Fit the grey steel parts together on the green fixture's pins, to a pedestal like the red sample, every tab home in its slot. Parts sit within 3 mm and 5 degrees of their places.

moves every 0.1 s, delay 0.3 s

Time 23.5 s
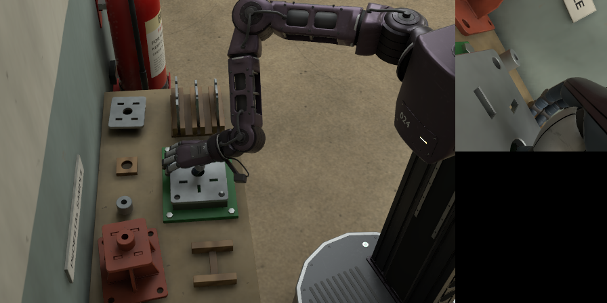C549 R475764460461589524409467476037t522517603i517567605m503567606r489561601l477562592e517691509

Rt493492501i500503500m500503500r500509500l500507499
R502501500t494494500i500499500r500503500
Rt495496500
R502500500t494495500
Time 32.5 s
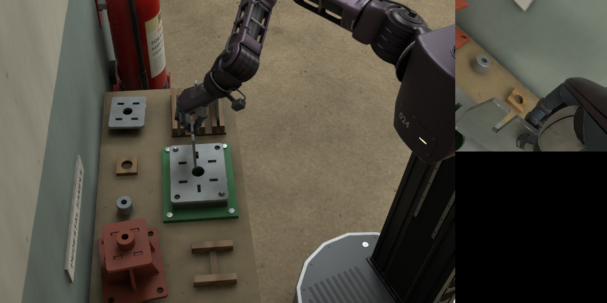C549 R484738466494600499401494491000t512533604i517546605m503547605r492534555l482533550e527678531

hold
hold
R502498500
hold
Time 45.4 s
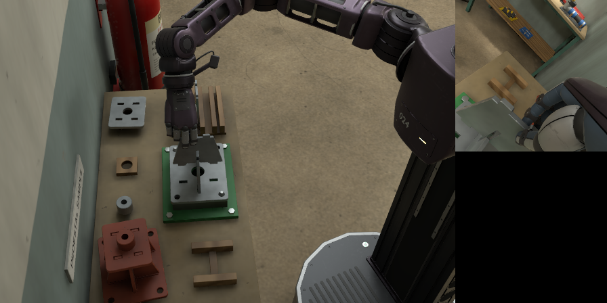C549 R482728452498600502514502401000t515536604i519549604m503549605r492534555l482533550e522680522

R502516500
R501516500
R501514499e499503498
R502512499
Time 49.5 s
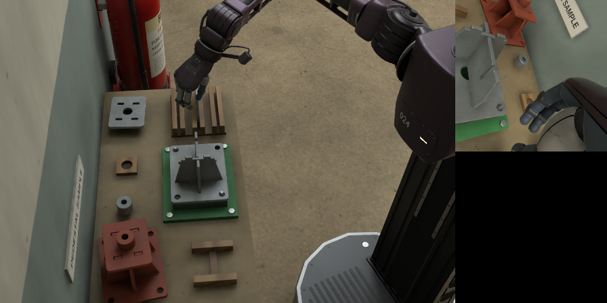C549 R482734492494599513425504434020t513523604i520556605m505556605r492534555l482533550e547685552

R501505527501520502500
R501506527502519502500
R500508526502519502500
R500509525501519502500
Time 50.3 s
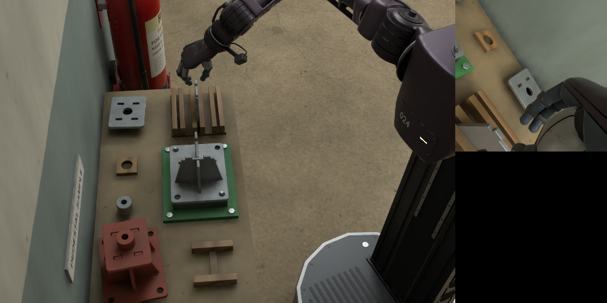C549 R483739514497598519402501483020t513523604i520556605m505556605r492534555l482533550e556688557

hold
hold
hold
hold
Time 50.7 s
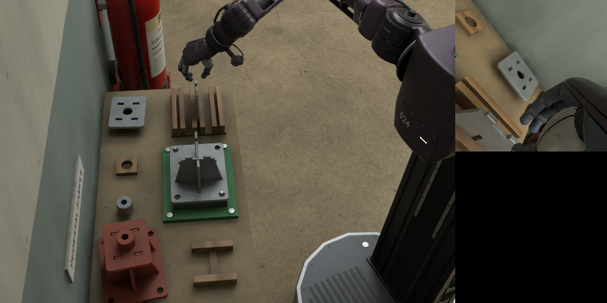C549 R483740518498598520400500490020t513523604i520556605m505556605r492534555l482533550e556688558

R499500498
hold
R500500499
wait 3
R500507501
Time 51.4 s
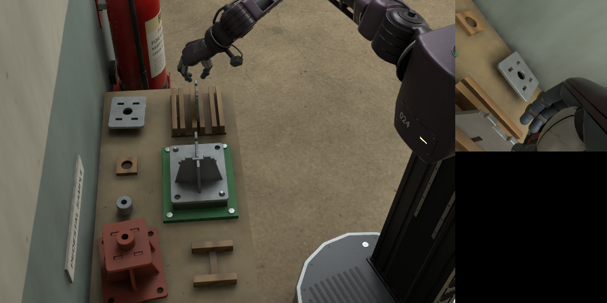C549 R483740517498598520400500490020t513523604i520556605m505556605r492534555l482533550e556688557

R499514503
R499517503500501500500
R500517501
R501516500
R501513499
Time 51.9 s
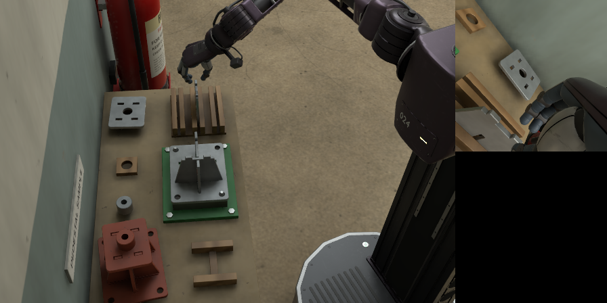C549 R483744518498598520400500490020t513523604i520556605m505556605r492534555l482533550e556689557

R500508499
hold
R501500499
hold
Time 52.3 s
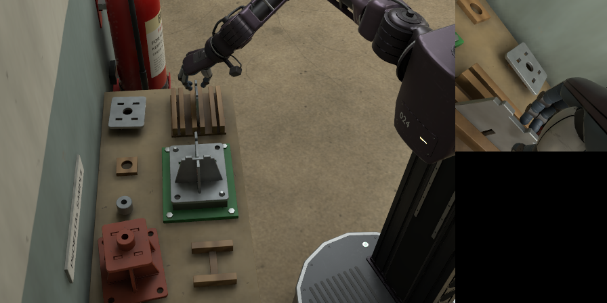C549 R483750519499598520400500491020t513523604i520556605m505556605r492534555l482533550e555689557

hold
Rt501513499i498491499m498492500
Rt503521496i498484494
Ri498484494
Rt502515495i498485492
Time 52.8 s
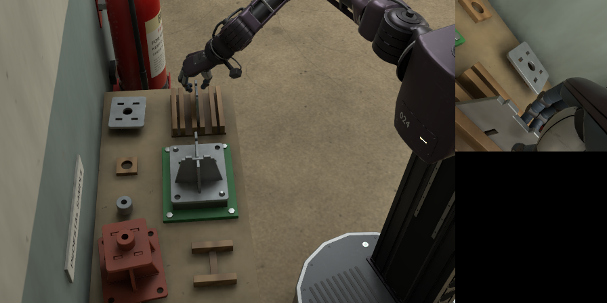C549 R483751519499598520400500491019t513523604i520556605m505555605r492534555l482533550e555689557

Rt503522490i498485492m500498500
Rt504524489m500497500
Ri502485492m500496499
Rm500495498
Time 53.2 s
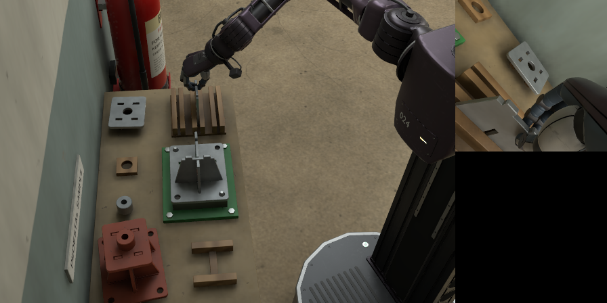C549 R483751519499598520400500491002t513534604i516547603m503549605r492534555l482533550e555689557

Rt504522489m500493497
Ri496483491m500493496
hold
hold
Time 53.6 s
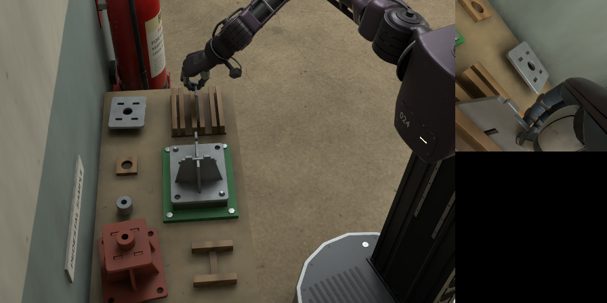C549 R483750519499598520400500491001t516535604i521547603m503549606r492534555l482533550e555689557

hold
R500491499
R500482499
R500470499
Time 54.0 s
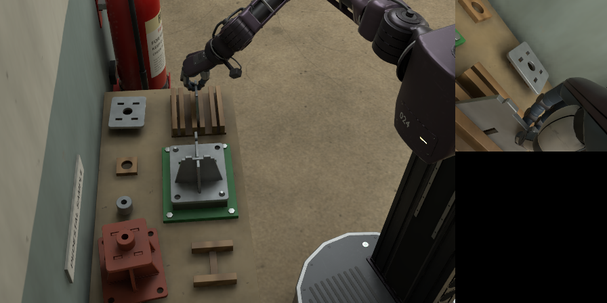C549 R483751519499598520400500491001t515535604i519548603m502549605r492534555l482533550e555689557

R501461497500498501500
R501460491500493500500
R501465484499487499500
R500472478499482498500
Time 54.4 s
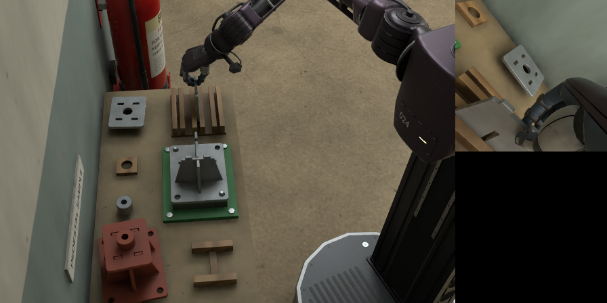C549 R482743519499598520400500491001t515535604i519548603m502549605r492534555l482533550e557688558

R499476476499480498500
R500479476499480498500
R501479476498480498500
R501479477498480497500
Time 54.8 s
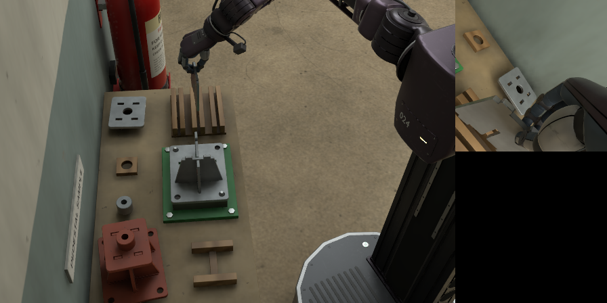C549 R482730512496598518404502472000t515535604i518548603m502548605r492534555l482533550e555687557

R500480477498480497500
R500482476499480498500
R501484476499480498500e489491491
R501487476498480498500e489489490
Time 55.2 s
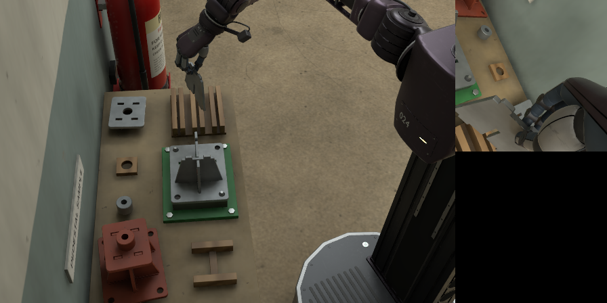C549 R482722503495599515416504446000t515535604i518548603m502548605r492534555l482533550e551685555

R501490477498481498500
R500492477498481498500
R500493476499480497500
R500495476499480498500
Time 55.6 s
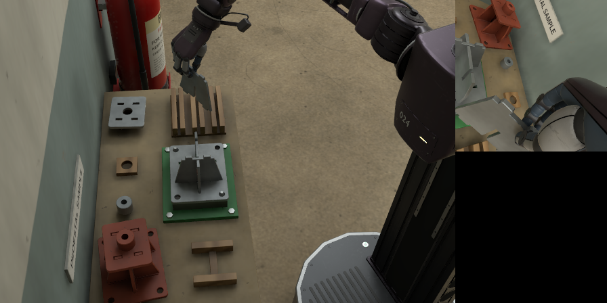C549 R482717493494599512435505424000t515535604i518548603m502548605r492534555l482533550e546681551

R501497477499480498500
R501498477498480498500
R501498477498480497500
R501499477498480497500
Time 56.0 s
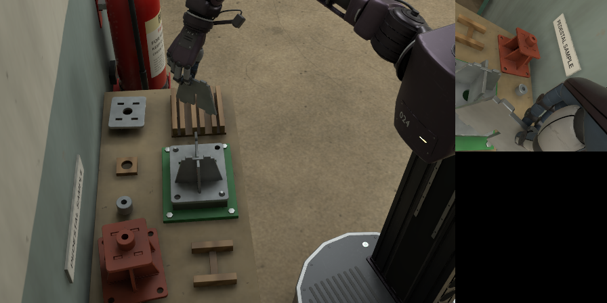C549 R481715484494599509458505409000t515535604i518548603m502548605r492534555l482533550e539678545

R501499476498480498500e484495480
R501502476498480498500e483497478
R501505477499481498500e485497478
R501509481499484498500
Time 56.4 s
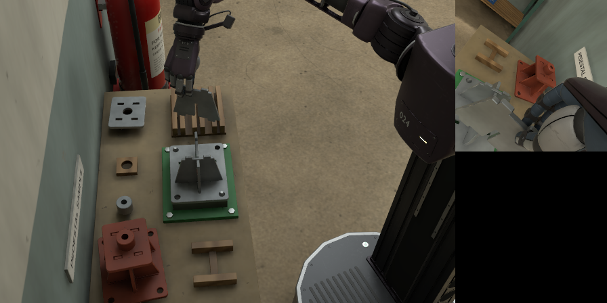C549 R481715475496600505485504401000t515535604i518548603m502548605r492534555l482533550e533677538

R501508486499488499500
R502505493
R502501498500498500500
hold
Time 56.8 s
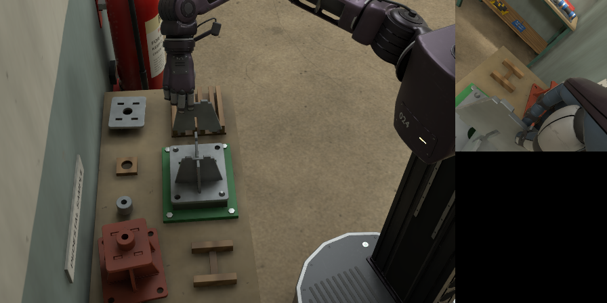C549 R480718466498600502510502401000t515535604i518548603m502548605r492534555l482533550e527676530

hold
R502498499
R502500499
R502503499501500501500
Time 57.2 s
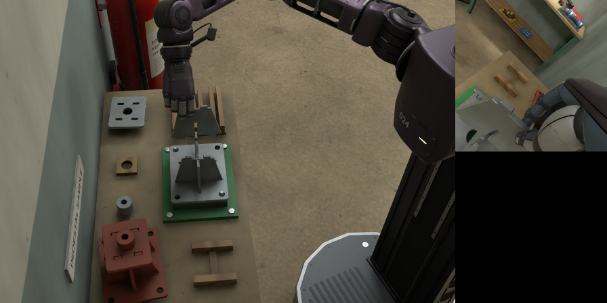C549 R480719466498600502514502401000t515535604i518548603m502548605r492534555l482533550e526677529

R503506500502501502500
R503507500502501502500
R502507500
R502507499
